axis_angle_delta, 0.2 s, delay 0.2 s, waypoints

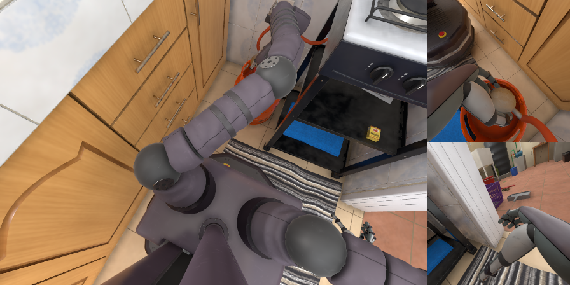R 252 -519 215, 83 12 -55, 18 -98 4, 114, tips 15 -24 137, 21 109 141, 4 109 141, -13 110 136, -28 111 118. L 733 135 402, 51 27 -82, 86 -24 45, 39, tips 16 -4 140, 15 -79 140, 7 -38 65, -9 -36 58, -23 -35 52. Camera 22 23 1081, 32 16 -93, 44 -90 0

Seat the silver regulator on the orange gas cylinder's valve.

right position: 0.0 0.0 0.0; rotation: -0.35 -0.93 -0.08 0.1
left position: 0.2 -1.3 -1.1; rotation: 0.24 -0.11 -0.96 20.5; gripper: 2.4; thumb: -0.2 -3.2 -0.5; index: 0.3 3.4 -1.0; middle: 0.0 0.0 0.0; ring: 0.0 0.0 0.0; little: 0.0 0.0 0.0
